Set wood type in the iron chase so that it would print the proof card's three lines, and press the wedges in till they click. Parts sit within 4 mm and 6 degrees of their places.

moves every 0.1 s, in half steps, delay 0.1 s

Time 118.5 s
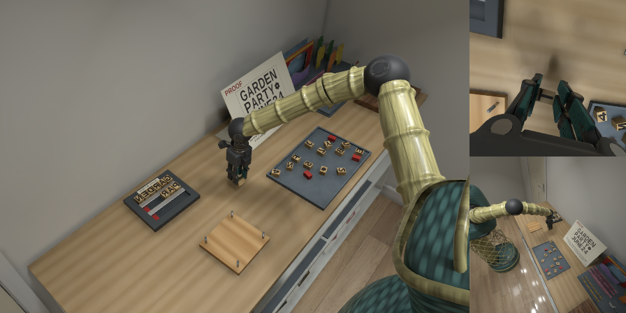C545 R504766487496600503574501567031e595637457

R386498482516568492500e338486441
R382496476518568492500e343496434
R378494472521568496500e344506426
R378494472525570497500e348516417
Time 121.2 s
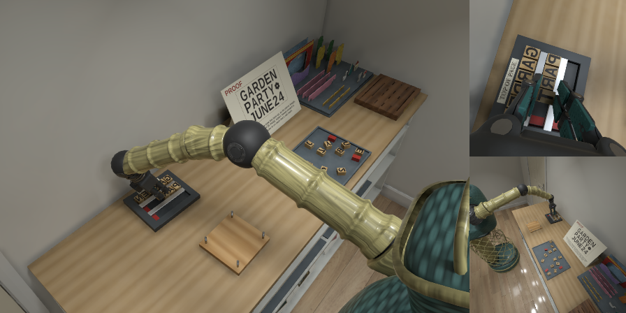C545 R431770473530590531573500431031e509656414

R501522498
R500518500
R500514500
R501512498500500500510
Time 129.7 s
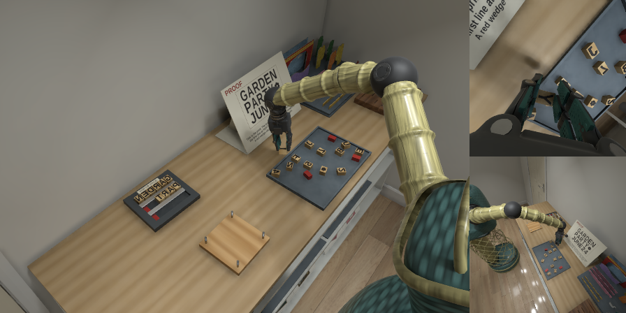C545 R547765529521598498596479481031e605641459

R366502442481428520500e466534510
R365502439483428521500e462536508
R366502437484428524500e458536507
R367500435486428524500e457538506
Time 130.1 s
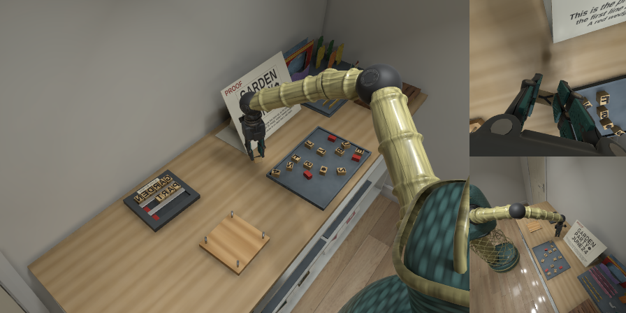C545 R518765517510599492593494537031e596647461

R367498433490428526500e455538505
R370498432491428527500e454538503
R371496430493428527500e451538499
R373496429495428528500e449542499
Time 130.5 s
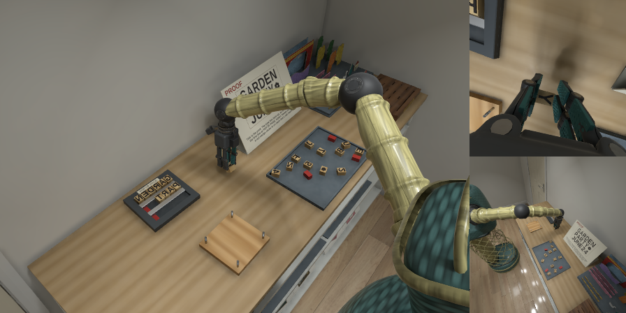C545 R489765503499599485560513579031e586655462

R376496428497428529500e448542496
R378494429498430532500e446544495
R380496428500430532500e447542492
R385496432502432533500e446542489
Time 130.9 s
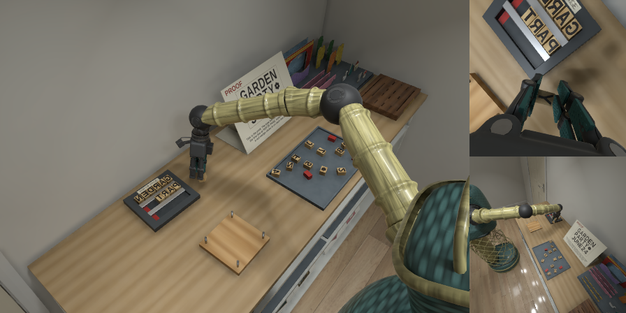C545 R462764488488597479507522597031e574664461

R393498435504436532500e449542488
R402500439505442530500e451542487
R416506447506450528500e458538487
R428512454505456526500e464540488
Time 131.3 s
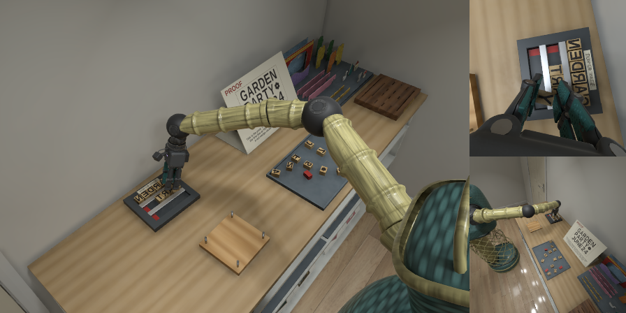C545 R441763475480594474461517590031e562672458

R443516464504464521500e470540490
R455518473505474515500
R468516483504482512500
R480510485503488508500
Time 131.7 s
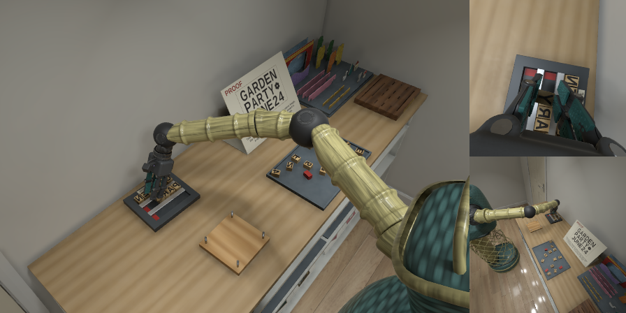C545 R426766466473591469432504573031e554680455

R491506494
R497502497501498503500
hold
hold
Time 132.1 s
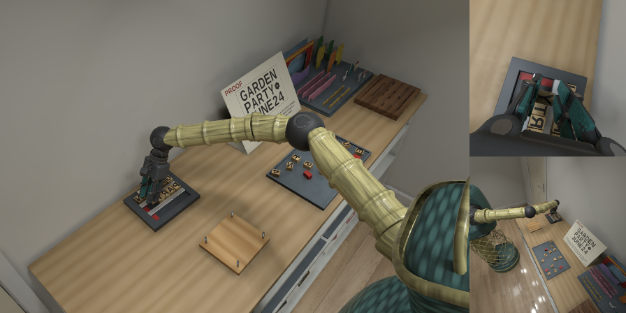C545 R423768464471591469427500569031e553682455

hold
R498498499
hold
R499504497500498500500
R501508498
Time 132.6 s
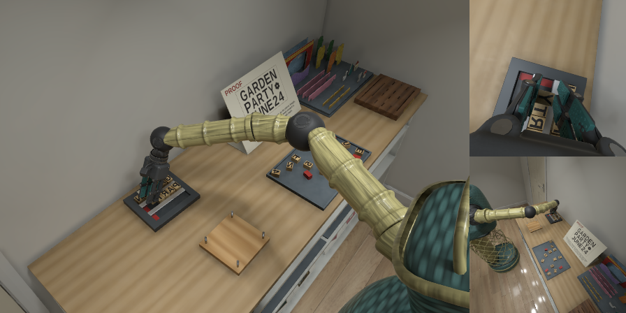C545 R423768464471591469427500569031e553682455

R501516498
R501522498
R499524497
R498520499
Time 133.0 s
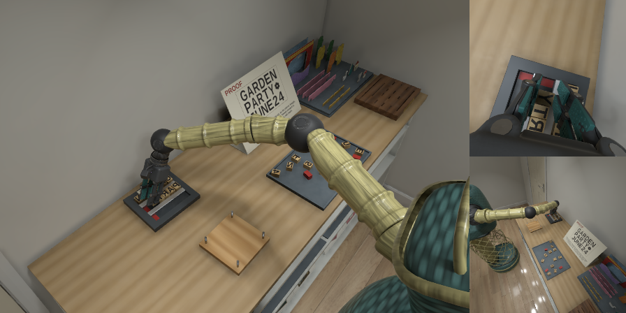C545 R423771464471591469427500568031e552684454

R501514498
R500516500502500501510
R500512500500498500507
hold
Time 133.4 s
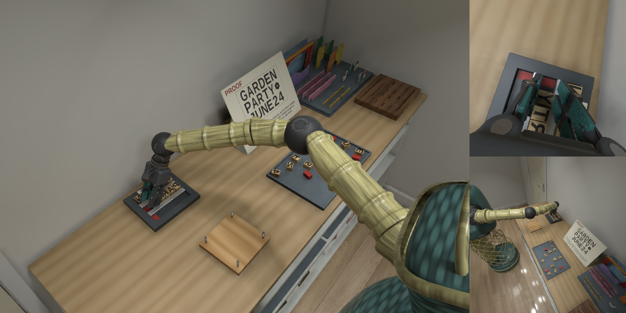C545 R423775464471591469427500568033e552686454

R501496498500500500500
hold
hold
hold
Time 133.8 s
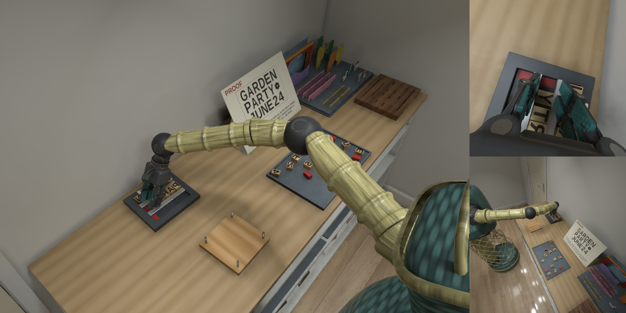C545 R423775464471590469426500568038e551686454

hold
hold
R500500500
hold
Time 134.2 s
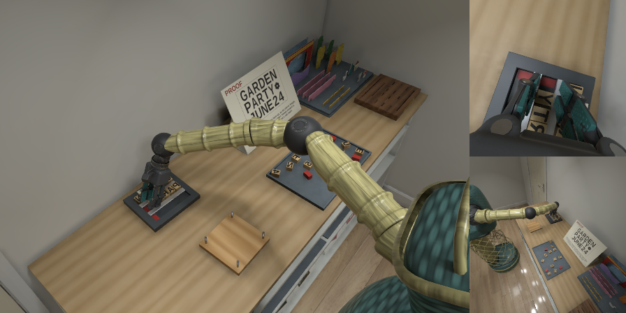C545 R423775464471590469426500568038e551686454

hold
hold
R501492498
R503482499
R512468503500502500500e516480509
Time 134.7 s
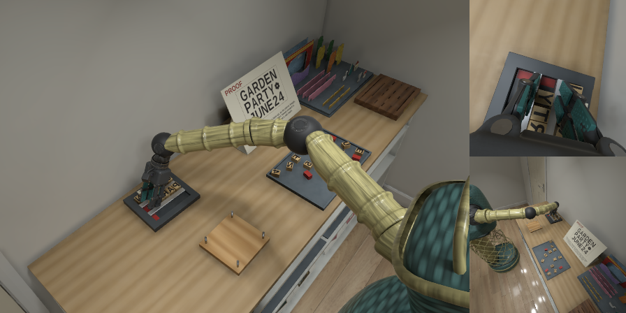C545 R423774464471590469426500568038e552686454

R527460509501506498500e537472515
R556462516501514496500e563458525
R585470524501520496500e588450533
R608480531501522496500e604452536
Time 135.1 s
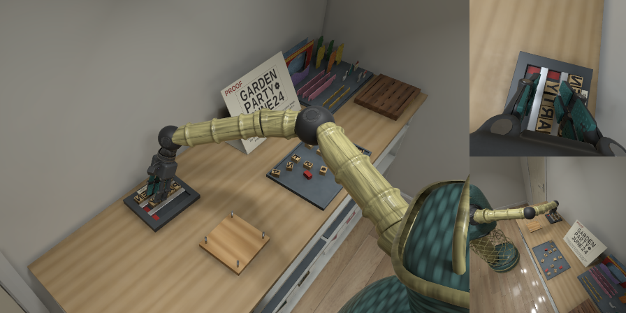C545 R432767466470591472432500573038e559679457

R620492533502526494500e615456531
R624498535502528494500e617460526
R624500535502526494500e615464519
R626500536502526494500e616466512
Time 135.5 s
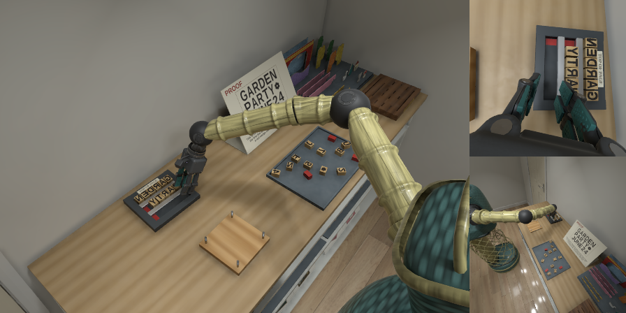C545 R455765472468592479445500584038e584669464

R626500536501528496500
R626500536501528496500
R628500536500528496500e616480497
R627498538501528498500e617490493
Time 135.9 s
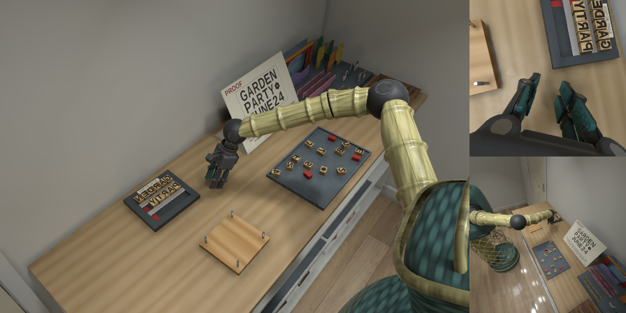C545 R482765480467593487464500593038e609662465

R627500538501528498500e619494488
R628500536501528498500e619500483
R628500536501528498500
R629500537501528498500
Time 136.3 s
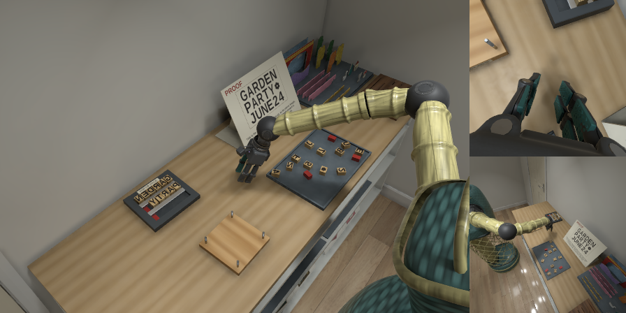C545 R513765489465594496487499599038e635660463

R629500537500528500500e624524466
R631500538502528501500e629540459
R631500538502528501500e627550452
R629500537501528503500
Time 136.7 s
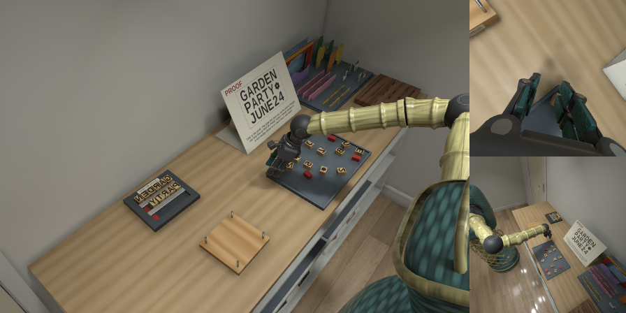C545 R541765497464593504508498600038e663666455

R628500536501526503500
R622502534499526502500
R614504533499524502500
R602508530501522503500
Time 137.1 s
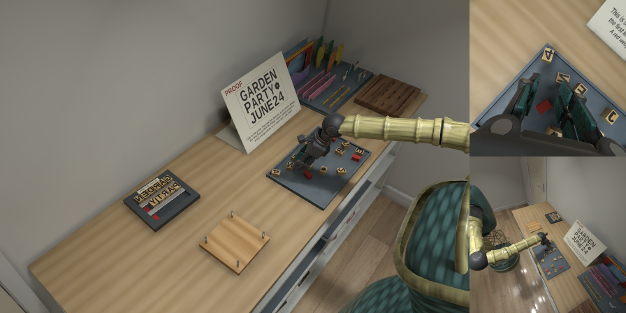C545 R565765503462592511525499597038e689682441

R589512525501518503500
R571514518500516500500
R553514513500512500500
R535510510503508499500
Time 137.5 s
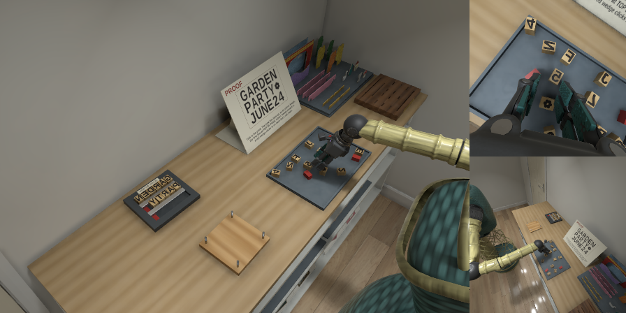C545 R585768509462591516540500592038e703700429

R522506505503506499500
R511502500
hold
hold
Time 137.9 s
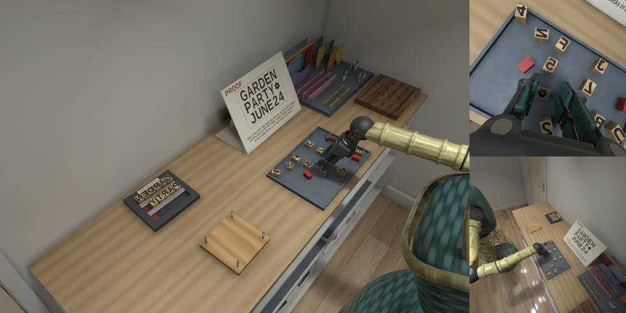C545 R591770511462591518543500590038e706705425

R495498496500500500500
hold
hold
hold
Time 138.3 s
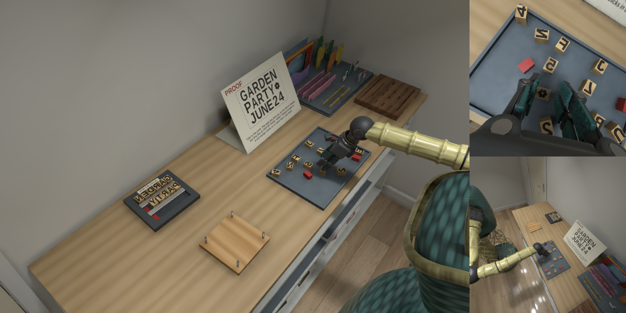C545 R590770511462591518543500590038e706704425

hold
R497502497
hold
hold
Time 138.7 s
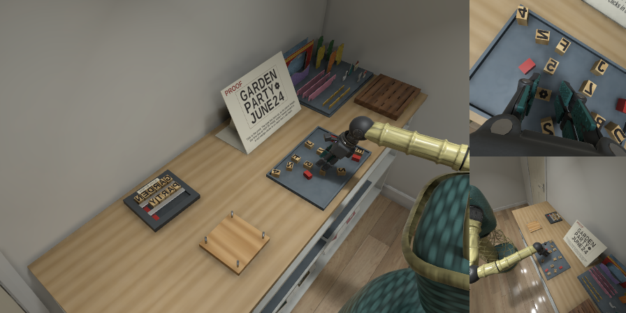C545 R590770511462591518543500590038e706704425

hold
R494506498500498500500
R490512498498496499500
R492516499
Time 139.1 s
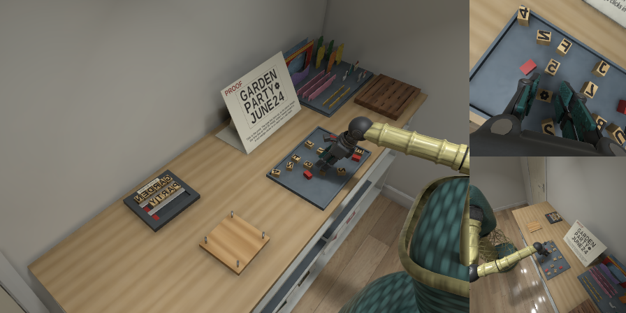C545 R589770510462591518542500591038e705704425

R498518499
R503522499
R502522501
R502518501
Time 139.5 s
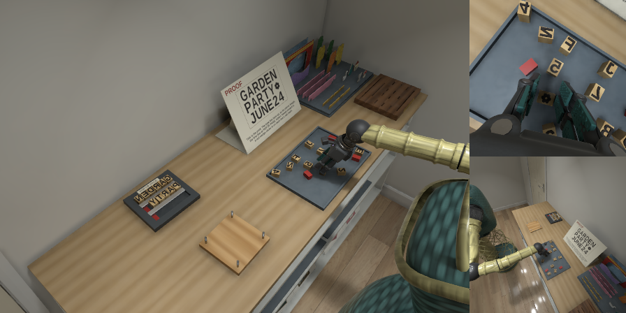C545 R588774510462591517541500591038e704702427

R500508500502500501485
R500504500
R501502498500500500500
hold
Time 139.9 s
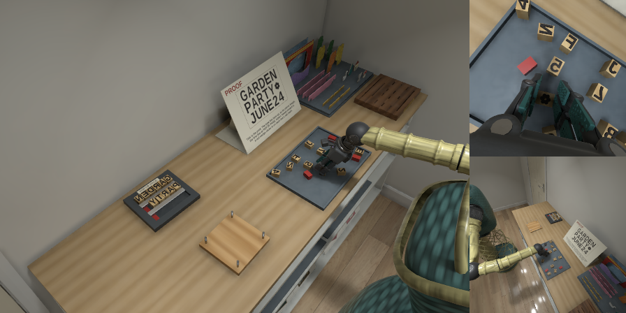C545 R588776510462591518541500591031e704702427

hold
R500492500
R500480500
R496460499
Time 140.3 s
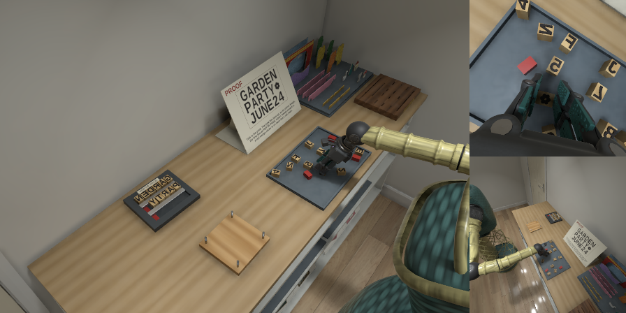C545 R588775510462591517541500591031e704702427

R493448495500502500500
R477448493498506499500
R453458488494512498500
R421474481493522495500
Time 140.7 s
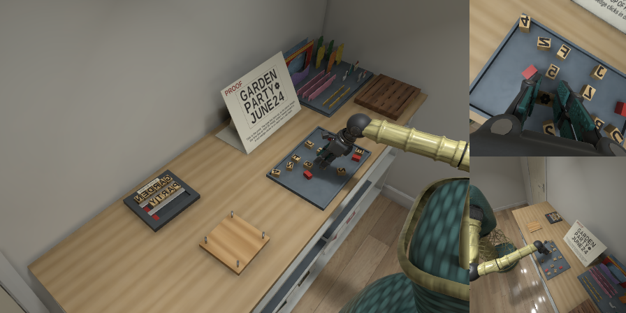C545 R586766510462591518544501590031e704702427

R398490474492528493500
R387496470494532493500
R386496467493534495500
R384496466493534495500
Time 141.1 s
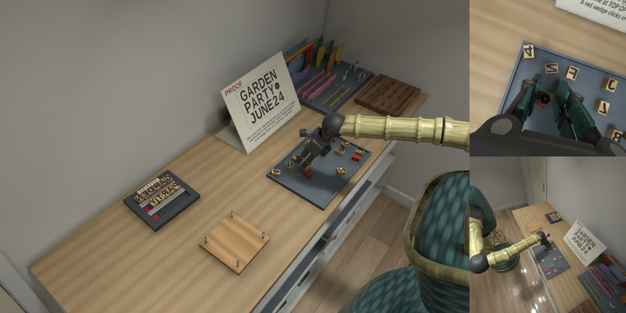C545 R566764506471594519563504578031e689681441

R382496465493534495500e377424558
R378498466493536495500e374440550
R376500465493540495500e364446544
R377500468495542496500e358454536
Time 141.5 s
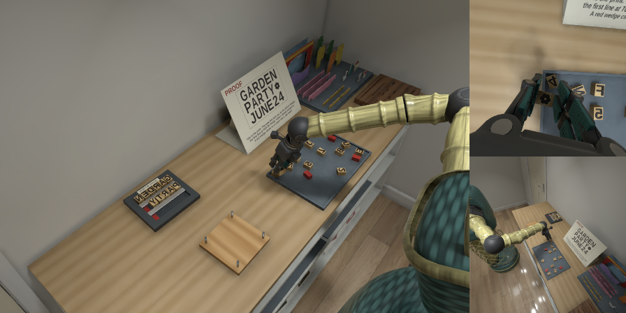C545 R540764499480596521582504558031e660661455

R379502468497542497500e358464527
R381504469497540497500e354474519
R385502471499540497500e349478510
R386504471499542497500e348482501
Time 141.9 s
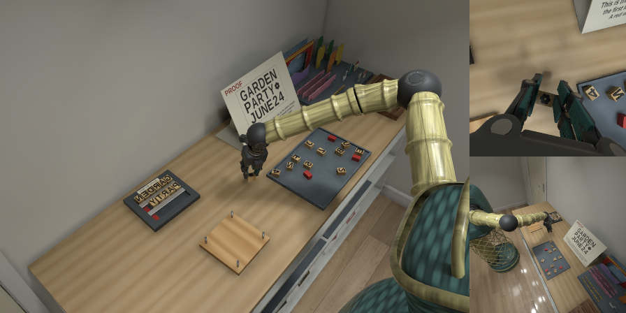C545 R515763491490597524594501533031e626651462

R381502465501542496500e348488492
R373496457504540495500e347492484
R374496455506540496500e350498476
R376496459505540498500e353506469
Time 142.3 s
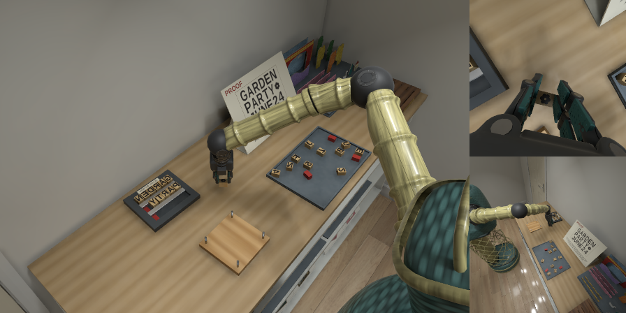C545 R486764484503597526600498498031e593648461

R379498462505540498500e357510459
R378498461507540499500e358514451
R377496457510540497500e360524446
R380498456510538497500e367532440
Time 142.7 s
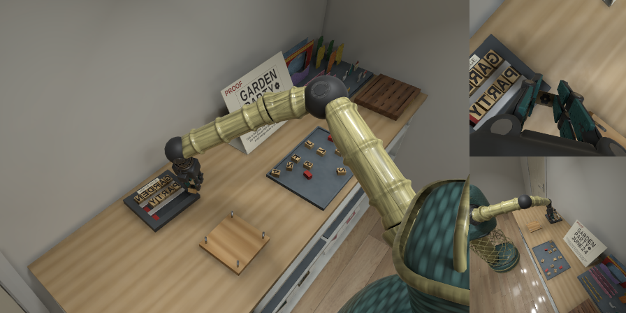C545 R460764476514595527594496467031e561651453

R387500459512536498500e375536435
R399504466512532498500e388540435
R411510469509528499500e404542438
R424512474509524499500e420544442
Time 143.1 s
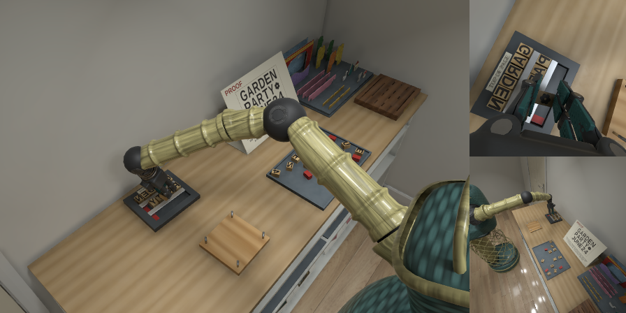C545 R436764468524593529582497443031e534659439

R442514479509518499500e435544452
R457514485506512500500
R471514491504508500500
R483508495504506500500
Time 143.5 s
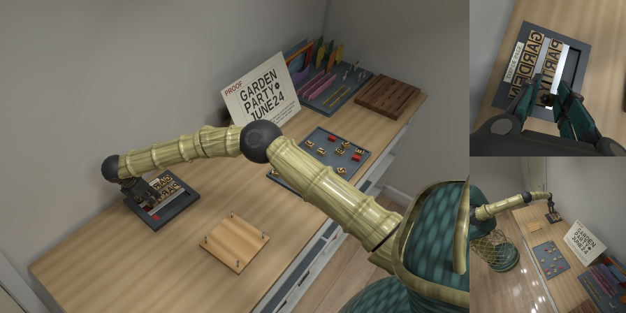C545 R424767463528591530574500433031e519668429

R491504496
hold
R500500500
hold
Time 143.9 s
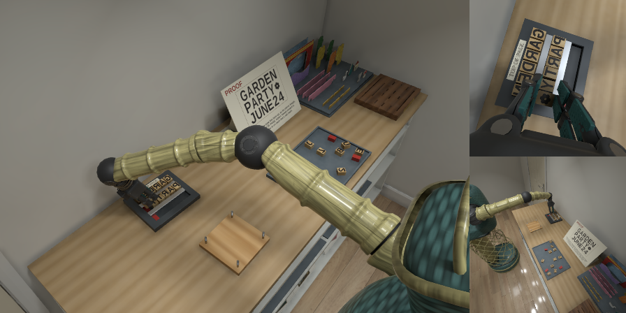C545 R422768463529591531573500432031e515671426

hold
hold
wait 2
R502498501
R504498501
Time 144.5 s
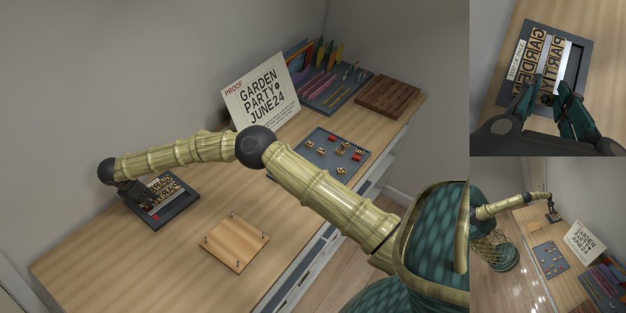C545 R422768463528591531573500432031e515671426

hold
hold
hold
R499504497
R498510495499500497500
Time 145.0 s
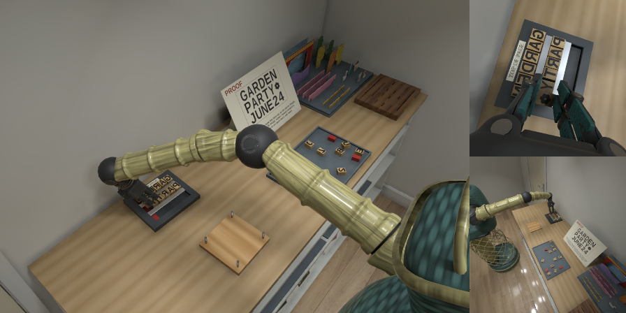C545 R422768463528591531573500432031e516670426

R499516497
R498522499
R500522500
R501520498
